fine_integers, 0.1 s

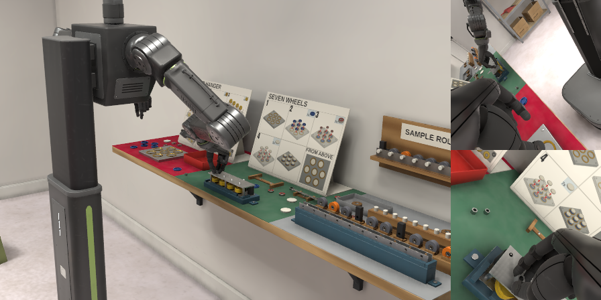R 347 -133 68, 0 0 -100, 100 7 0, 4, tips 13 30 104, 20 47 106, 5 45 105, -8 35 47, -18 35 43. L 313 357 180, 0 0 -100, 14 99 0, 18, tips 13 -18 104, 13 -61 106, 6 -37 62, -8 -34 55, -18 -33 50. Base. Camera -703 -1614 640, 57 78 -27, 81 -59 1
34682,-13330,6750,-21473,-22928,-21,383,1275,2955,10410,1957,4662,10552,481,4534,10520,-840,3540,4722,-1815,3471,4327,31255,35733,18040,-2246,-31316,-7,1808,1269,-1810,10434,1262,-6077,10561,564,-3678,6225,-809,-3372,5516,-1755,-3290,5022,0,0,0

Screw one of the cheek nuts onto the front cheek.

34718,-13337,7113,-19910,-24295,13,665,1275,2810,10416,1964,4859,10549,490,4790,10519,-847,3494,4709,-1781,3470,4332,31268,35721,18040,-2243,-31321,-52,1780,1288,-1791,10456,1246,-6047,10543,563,-3684,6241,-814,-3391,5440,-1736,-3290,5038,3,5,2
